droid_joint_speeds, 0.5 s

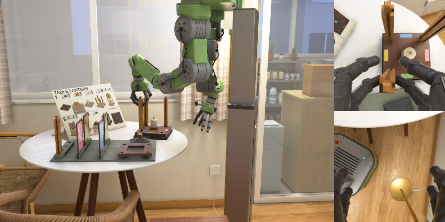R joints 89 -56 59 82 158 118 110, 158 -364 767, 30 18 -94, 52 -86 0, 126, tips 18 -74 147, 18 74 147, -18 74 147, -18 -74 147. L joints -36 -5 60 56 53 -111 80, 457 -170 933, 9 -42 -90, -99 -10 -5, 31, tips 18 23 147, 18 -23 147, -18 -18 146, -18 16 147. Torso joints 736. Base. Camera -265 1619 1295, 30 -93 -21, -95 -30 0

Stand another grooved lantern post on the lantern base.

[0.00, 0.00, 0.00, 0.00, 0.00, 0.00, 0.00, 0.00, 0.000, 0.000, 0.000, 0.000, 0.000, 0.000, 0.000, 0.000, 0.000, 0.000, 0.000, 0.000, 0.00, 0.00, -0.03, 0.00, -0.03, 0.05, -0.04, 0.76, 0.000, 0.000, 0.000, 0.000, 0.000, 0.000, 0.000, 0.008, 0.002, 0.000, 0.005, 0.002, 0.000, 0.000, 0.000, 0.000]
